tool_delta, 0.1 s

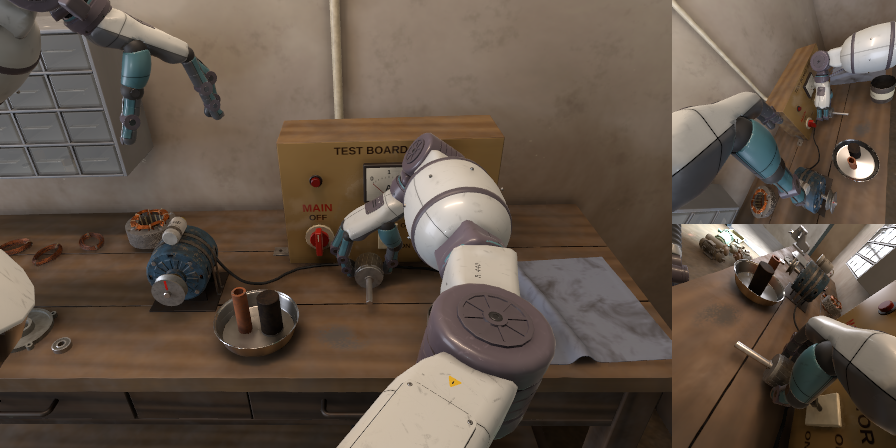R 39 596 785, 1 100 10, -100 0 3, 50, tips 21 22 153, 29 92 155, 5 93 154. L -261 255 723, 0 100 0, -73 0 -68, 119, tips 22 14 152, 30 -130 154, 6 -130 154. Camera 1433, -2 53 85, 100 4 0

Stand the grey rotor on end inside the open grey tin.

R512497462500493500485t503535492i500477495m501488497 L500500500
